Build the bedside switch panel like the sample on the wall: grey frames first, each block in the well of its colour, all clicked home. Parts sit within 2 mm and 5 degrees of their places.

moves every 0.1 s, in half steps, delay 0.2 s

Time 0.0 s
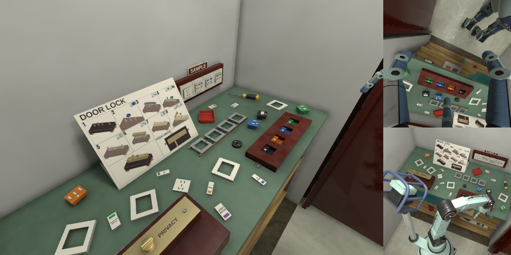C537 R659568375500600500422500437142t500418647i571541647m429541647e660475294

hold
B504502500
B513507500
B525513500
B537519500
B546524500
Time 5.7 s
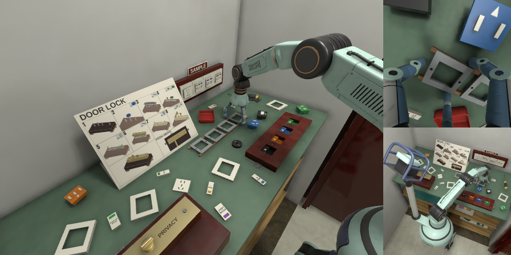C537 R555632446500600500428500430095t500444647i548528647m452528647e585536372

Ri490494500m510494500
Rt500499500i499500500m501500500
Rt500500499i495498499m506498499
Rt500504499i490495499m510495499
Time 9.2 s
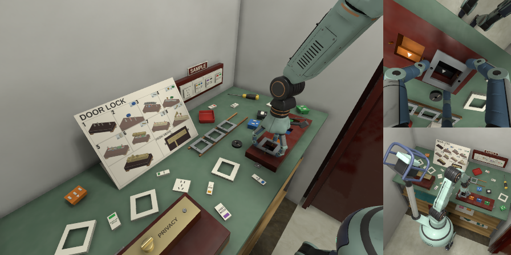C537 R572622378500600500429500430081t500454646i543524646m456524646e593487335

Rt500504500m514496499
Ri486497499
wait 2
R500508500
R502514500
R502516500500502500500m514497498
R500512500
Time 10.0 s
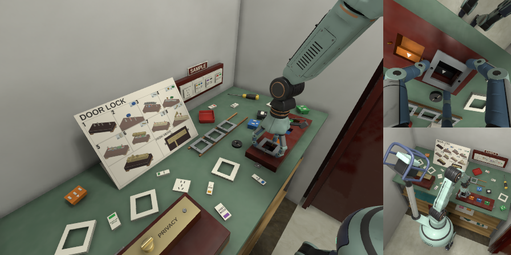C537 R572623378500600500429500430081t500454647i543525647m456525647e593487335

R500508500
Ri487497499
hold
hold
Rt500502500i493498500m507498500
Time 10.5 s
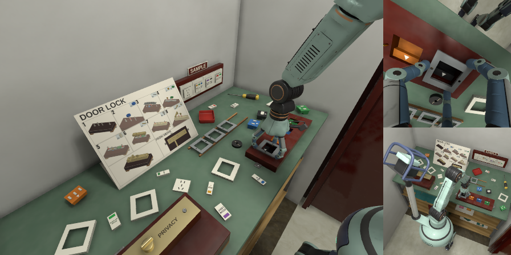C537 R572625378500600499428500430081t500454647i543525647m456525646e592489337

R500504500t500499500i499500500m500500501
Rt500498500i502501500m498501500
Rt500496500i504502500m497502500
R500502500i503502500m497502500
hold
Rt500496500i503502500m498502500
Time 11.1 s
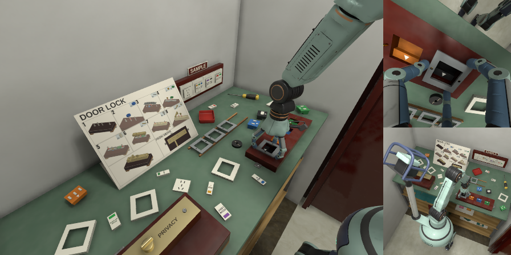C537 R572625378500600499428499430085t500452647i545525646m454526647e592489337

hold
Rt500495500m498502500
Ri503502501
Rt500494500
R500494502
R500482502t500488500i505504500m499500500
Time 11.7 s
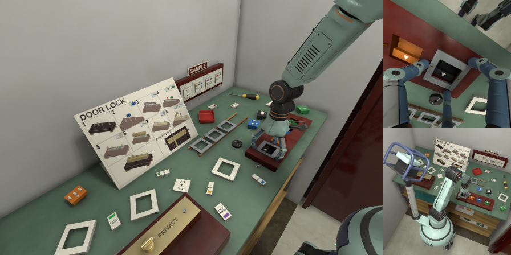C537 R572625378500600500428500430089t500452646i547527646m452528647e592489337

R498468504t500487500i501501500
R495462510i499500500
R478472532t500501500i498499500
R462488557t500505500m501500500
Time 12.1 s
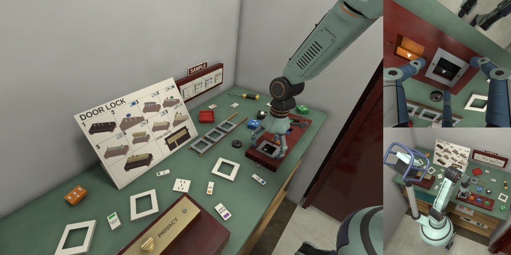C537 R572621378500600500428500430099t500442647i551529647m451528647e594487335

R446498578
R435500593500498500500
R434502599
R434502601
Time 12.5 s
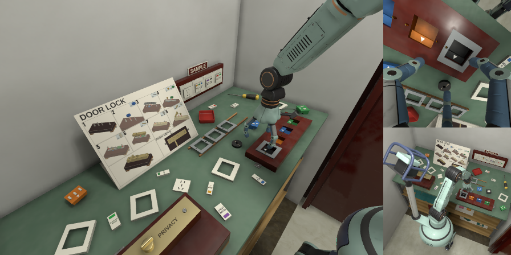C537 R564617389500600500428500430097t500443646i549528647m452528647e591490338

R434500599
R431502598
R439510589
R448522576
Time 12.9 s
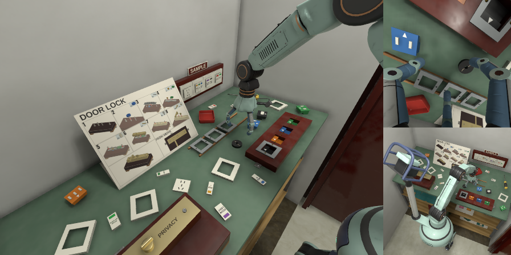C537 R550617411500600499429500430097t500444646i549528647m452528647e583504351

R466536551
R482544525
R493530511
hold
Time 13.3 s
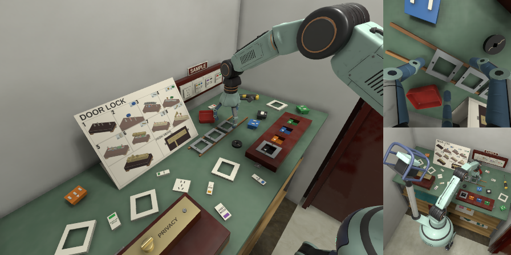C537 R539622427501600499429500430097t500444646i549528647m452528647e577521361

hold
hold
hold
hold
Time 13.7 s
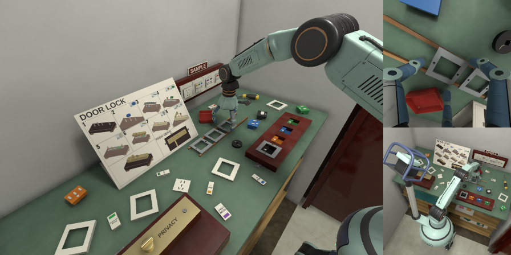C537 R538626429500600500429500430097t500444646i549528647m452528647e576524362

hold
R500504498
R502510498
R502520500
R500526500
R500522500
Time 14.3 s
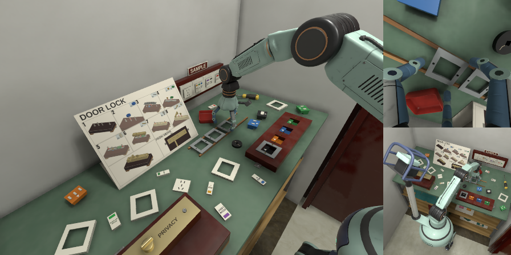C537 R538627428500600500429500430097t500444646i549528647m452528647e576524362

R500514500
hold
R500502500
Rt500504500i496497500m505497500
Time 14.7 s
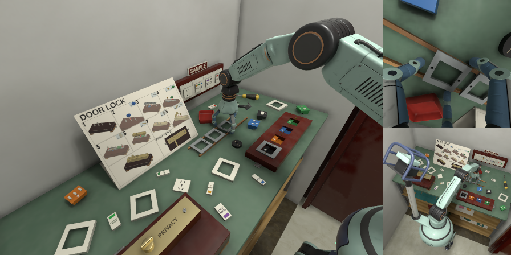C537 R538631428500600500429500430097t500444646i549528647m452528647e576526363

Rt500510500i490494500m510494500
Rt500510500m510494500
Rt500509500i495498500m499501500
Rt500499500m504499500
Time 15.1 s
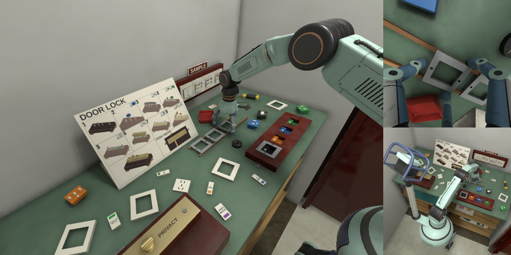C537 R538632428500600500429500430088t500448647i545526647m455526647e576526363

Rt500502500i492496499m510495499
Rt500505499i488493498m516492498
Rm514493498
Rt500506499i488495498
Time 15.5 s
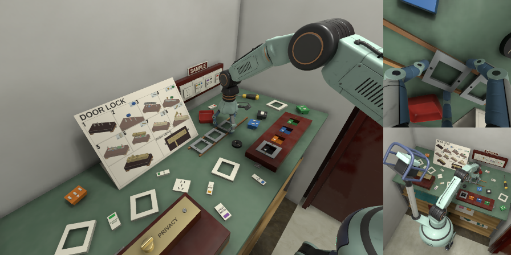C537 R538632428500600500429500430083t500452647i543524647m456524647e576526363

hold
Ri488496499m513495499
hold
Ri488497499m514496499
hold
R500492500
R500478500
R502456498
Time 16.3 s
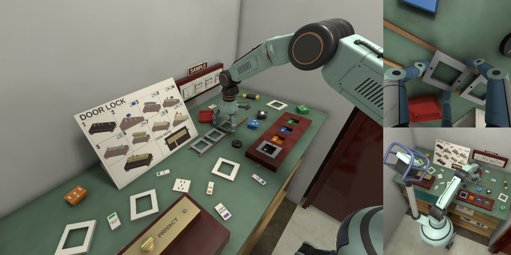C537 R538631428500600500429500430081t500454646i543524647m456524647e576526363

R510438493i487496498
R531442480
R551458464m514496498
R574480446
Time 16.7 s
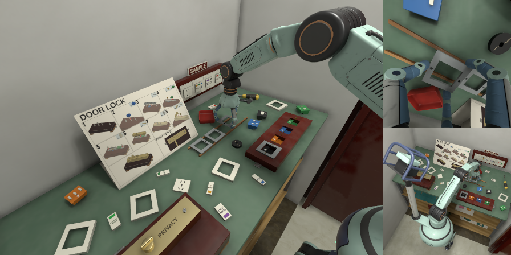C537 R540621427500600500429500430081t500454646i543524647m456524647e577521361

R591494437i487497499
R599498430
R597498430
R599500430
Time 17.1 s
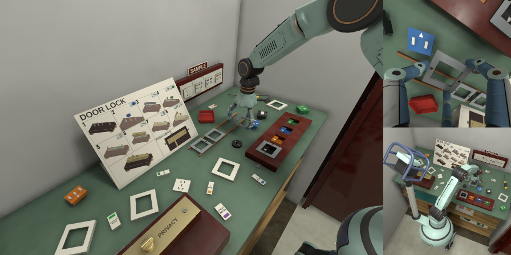C537 R557618415499600500429500430081t500454646i543524647m456524647e586505353

R599500430
R589504437498500498500
R576510446i486496498
R551524464
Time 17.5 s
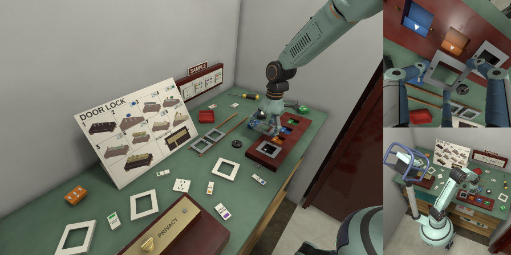C537 R578618400499600500429500430081t500454646i544524647m457524647e596493344

R527532482t500504500
R511524493i486497499m514497499
hold
R500500500
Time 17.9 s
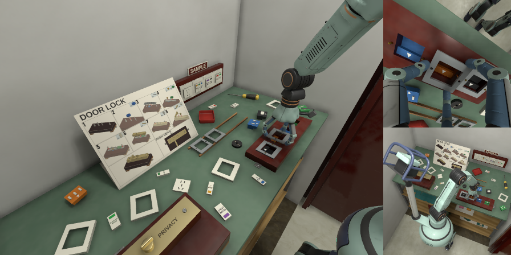C537 R588623393500600499429499430081t500454646i543524646m456524647e600490343

Rm515496498
hold
hold
Rm514496498
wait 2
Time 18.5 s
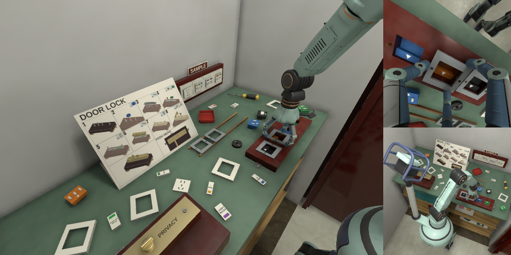C537 R588623393500600499429500430081t500454646i544525647m457525647e600491343

R500502500
R498502502
R498502502500502500500
R498502502i486497498
R500504500t500503499
R500506500
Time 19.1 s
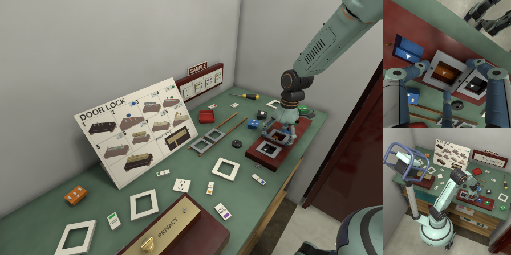C537 R588624393500600499428500430081t500454646i544525647m457525647e600491344

R500508500
R500508500t500503500
Ri486498499
hold
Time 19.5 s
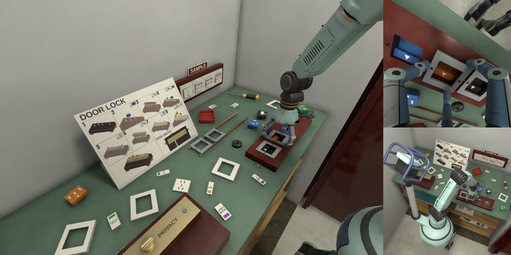C537 R588625394500600499428500430081t500454646i543525647m457525646e599492345

hold
Rt500501500i493499500m507498500
R500504500t500500499i500499500m500499500
Rt500498500i502501500m498501500
Rt500496500i504502500m496502500
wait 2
Rt500496500i502502500m498502500
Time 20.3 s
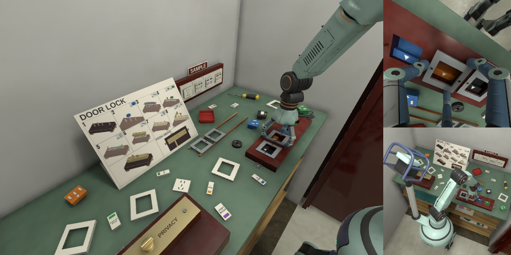C537 R588625393500600499428499430085t500453646i545525646m455525646e599492345

Rt500495500m498502500
Ri503502500m498502500
Rt500494500m498502500
R500500500i502502501
R500492502t500493501i502502501m498502501
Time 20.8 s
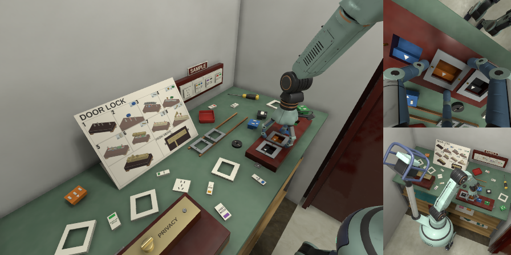C537 R587625393500600499428499430088t500452646i547526646m453527646e599492345

R500480502t500488500i504504500m497502500
R496466502t500488500i500501500m499500500
R484462505i499500500m501500500
R453474514t500501500m501499500
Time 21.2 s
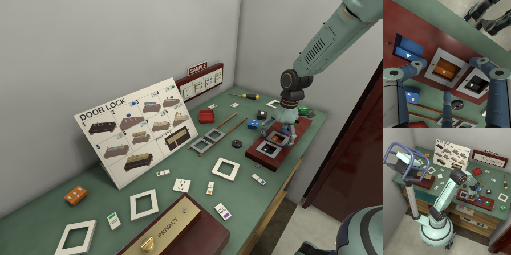C537 R587622393500600499428500430098t500444646i550529647m450529646e600491344

R419490522t500504500i499499500
R394500528t500504501
R380500531
R376500532t500501500
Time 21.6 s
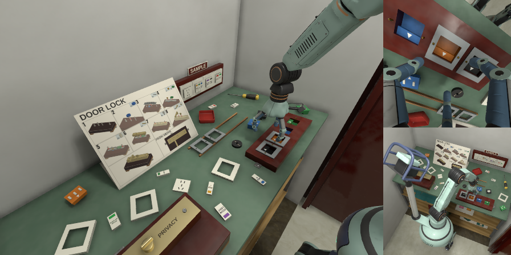C537 R575617397500600499428500430098t500442646i549529647m451528646e596490342

R376500532502498502500
R376502534
R376502534
R384508531
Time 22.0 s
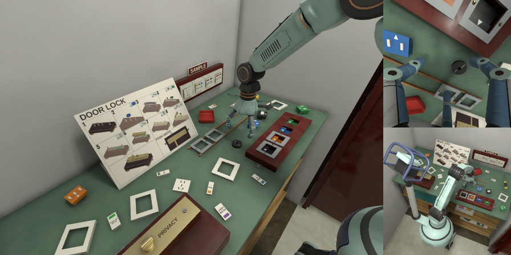C537 R548617404501600500429500430097t500444646i549528647m451528646e584499346

R398518526
R429536520
R461548511
R484534505
